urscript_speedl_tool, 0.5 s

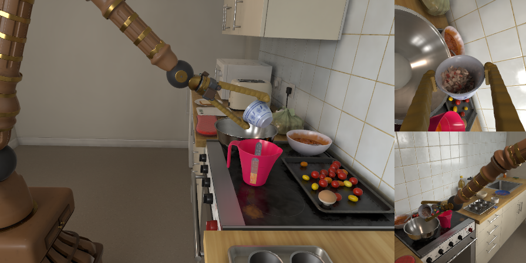R 232 275 955, 89 43 14, 44 -88 -15, 109. Camera 1390, 1 36 93, 100 -4 0

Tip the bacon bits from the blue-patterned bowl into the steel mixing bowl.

speedl(in_tool([0.014, -0.020, 0.014, -0.15, 0.02, -0.73]), a=5)
rq_move(77)
